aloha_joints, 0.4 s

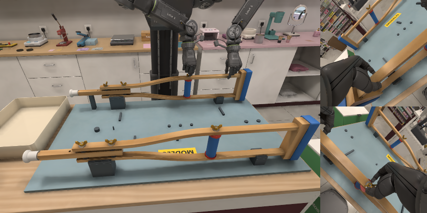R joints 98 1 -118 106 70 -65 105, 388 82 200, -31 -4 -95, 94 10 -32, 9, tips 15 24 104, 13 55 105, 6 37 63, -9 34 55, -18 33 50. L joints -52 132 6 131 28 -35 111, 387 284 175, -21 0 -98, -98 0 21, 12, tips 13 -22 105, 13 -56 106, 6 -37 56, -8 -35 50, -18 -34 45. Torso joints 929. Base. Camera 1208 -120 551, -83 5 -55, 7 100 -1
[-0.904, 2.309, 0.102, 2.280, 0.486, -0.608, 1.932, 0.14, 0.013, -0.022, 0.105, 0.013, -0.056, 0.106, 0.006, -0.037, 0.056, -0.008, -0.035, 0.050, -0.018, -0.034, 0.045, 1.705, 0.024, -2.052, 1.844, 1.219, -1.141, 1.839, 0.11, 0.015, 0.024, 0.104, 0.013, 0.055, 0.105, 0.006, 0.037, 0.063, -0.009, 0.034, 0.055, -0.018, 0.033, 0.050, 0.929, 0.000, 0.000, 0.000]

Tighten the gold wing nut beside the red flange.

[-0.914, 2.307, 0.106, 2.275, 0.482, -0.608, 1.933, 0.00, 0.013, -0.028, 0.104, 0.014, -0.051, 0.105, 0.006, -0.037, 0.059, -0.008, -0.034, 0.053, -0.017, -0.033, 0.047, 1.707, 0.118, -2.032, 1.820, 1.391, -0.830, 0.612, 0.13, 0.013, 0.023, 0.104, 0.013, 0.056, 0.105, 0.005, 0.036, 0.062, -0.009, 0.034, 0.055, -0.018, 0.033, 0.049, 0.931, 0.000, 0.000, 0.000]
